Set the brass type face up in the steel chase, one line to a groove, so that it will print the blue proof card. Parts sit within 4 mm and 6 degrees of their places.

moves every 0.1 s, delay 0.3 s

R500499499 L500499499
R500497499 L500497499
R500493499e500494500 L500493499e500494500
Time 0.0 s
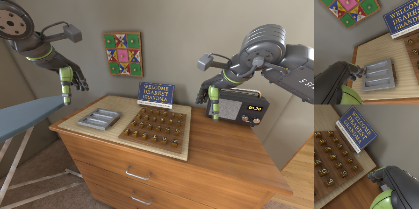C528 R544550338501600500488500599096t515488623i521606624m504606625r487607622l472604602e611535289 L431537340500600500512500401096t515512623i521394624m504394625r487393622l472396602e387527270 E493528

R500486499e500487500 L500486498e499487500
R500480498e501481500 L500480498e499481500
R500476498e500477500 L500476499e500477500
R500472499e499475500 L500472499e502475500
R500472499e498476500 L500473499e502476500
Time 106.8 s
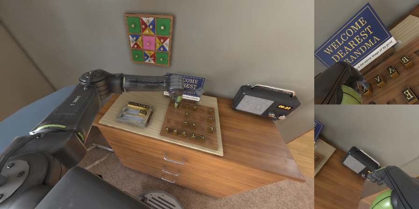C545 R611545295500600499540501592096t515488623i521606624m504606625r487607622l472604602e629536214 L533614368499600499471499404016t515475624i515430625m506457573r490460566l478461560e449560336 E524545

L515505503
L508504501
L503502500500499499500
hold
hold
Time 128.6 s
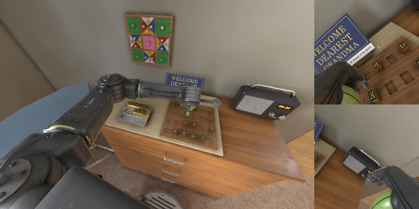C545 R611545295500600499540501592096t515488623i521606624m504606625r487607622l472604602e629536214 L542617355500600500472500404017t515475624i515431625m507456574r490460566l479460560e458563335 E524545

hold
hold
L499503501t500502500i500498500
L499508502
L498511501
L499511500
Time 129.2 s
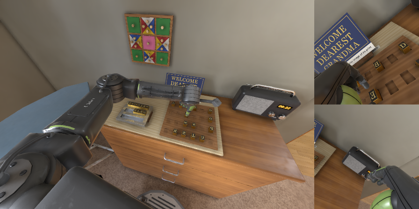C545 R611545295500600499540501592096t515488623i521606624m504606625r487607622l472604602e629536214 L541617355500600500472500404017t515476624i515431625m507456574r490460566l479460560e457563335 E524545

L499508500
L499505500e500499500
hold
hold
hold
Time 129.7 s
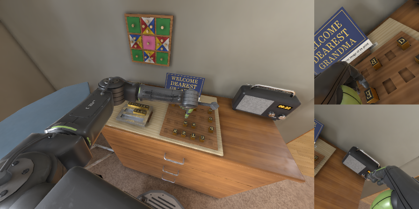C545 R611545295500600499540501592096t515488623i521606624m504606625r487607622l472604602e629536214 L541623356500600500472500404020t514477624i515429625m507456575r490460566l479460560e457565335 E524545

Lt501494500i500505500
Lt501498500i500502500
Lt501493499i501507499m500500498r500500499l500500499
Lt500496500i500505500m499500500r500500501l500501500
Li500504500
Lt500499500r499500500
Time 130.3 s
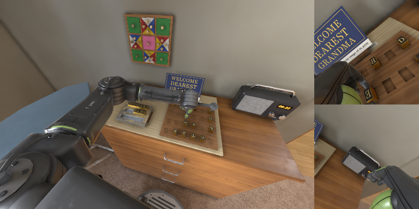C545 R611545295500600499540501592096t515488623i521606624m504606625r487607622l472604602e629536214 L541623356500600500472500404014t515473624i515433625m507456574r490460566l479460559e457565335 E524545

Lt501492497i501508497m500500497r500500497l500499498
Lt501486496i502515495l501500497
Lt501486496m501500497r500500497l501499497
Lt501485496i502515496m500500497r500500497l501499497
L499493499m500500497r500500497
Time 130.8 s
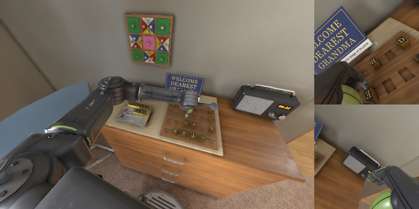C545 R611545295500600499540501592096t515488623i521606624m504606625r487607622l472604602e629536214 L541623356500600500472500404010t515471624i515435625m506456572r490460564l479461558e457565335 E524545

L498487499t501485496m500500497r500500497l500500498
L494480500i502516495m500500497r500500497l500500498
L489478501
L481480501m500500497r500499497l500499498
L472486502
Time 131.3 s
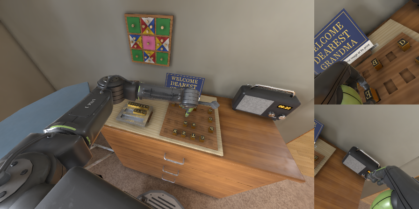C545 R611545295500600499540501592096t515488623i521606624m504606625r487607622l472604602e629536214 L541619356500600500472500404010t515471624i515436625m506456567r490460560l479460554e456563335 E524545

L462492503i503515495m500500497
L455497504m500499498r499499499l500499499e457494497
L450499504
L447499504
L446499504r500498499
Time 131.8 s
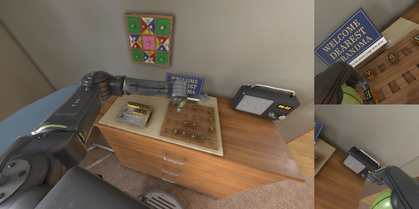C545 R611545295500600499540501592096t515488623i521606624m504606625r487607622l472604602e629536214 L525613357500600500472500404010t515471624i516436625m506456563r490459557l478459552e440560335 E524545

L447499504
L447499504e452495478
L447499504e455493475
L447499504e455494471
L448499503e457495468
